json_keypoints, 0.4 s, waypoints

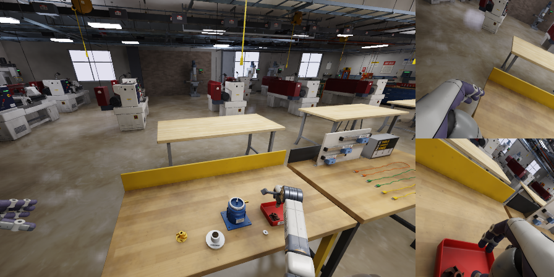R 442 -725 996, 12 -17 -98, 63 -75 20, 36, tips 15 21 124, 24 72 125, 6 72 125, -10 41 62, -22 40 57. L 612 143 1314, 9 -81 -59, -97 -20 14, 96, tips 15 12 123, 21 -106 124, 4 -106 125, -13 -107 122, -28 -104 102. Base. Camera 126 -54 1643, 75 -53 -40, -57 -82 0
{"right": {"points": [428.2, -704.9, 1113.9, 424.7, -703.5, 990.6, 460.0, -746.0, 1002.1], "thumb": [14.7, 20.8, 124.1], "index": [24.0, 72.1, 125.0], "middle": [6.1, 72.4, 124.8], "ring": [-9.7, 41.0, 62.4], "little": [-22.0, 40.3, 56.6]}, "left": {"points": [601.8, 239.5, 1384.0, 555.9, 131.0, 1321.8, 668.3, 154.5, 1305.8], "thumb": [15.0, 12.0, 123.1], "index": [21.1, -105.6, 124.2], "middle": [4.0, -106.2, 125.3], "ring": [-12.6, -106.9, 121.5], "little": [-28.1, -104.4, 102.2]}, "base": [0.0, 0.0, 0.000]}

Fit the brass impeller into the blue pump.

{"right": {"points": [462.9, -540.9, 1138.4, 481.2, -556.3, 1017.5, 521.1, -588.2, 1040.7], "thumb": [14.9, 21.0, 124.1], "index": [23.9, 72.7, 124.9], "middle": [6.1, 72.3, 124.7], "ring": [-9.7, 40.7, 65.7], "little": [-21.7, 38.9, 59.4]}, "left": {"points": [601.7, 240.5, 1383.8, 555.8, 131.9, 1321.6, 668.2, 155.5, 1305.7]}}
